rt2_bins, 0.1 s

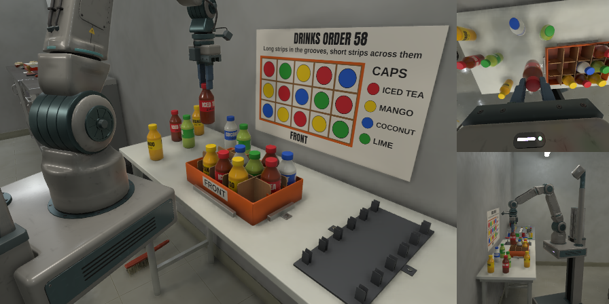R 525 39 272, 0 0 -100, -33 -94 0, 28. Base. Camera -226 -519 434, 77 50 -39, 53 -85 -2

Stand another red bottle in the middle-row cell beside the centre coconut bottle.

0 118 114 127 128 128 128 198 128 128 128
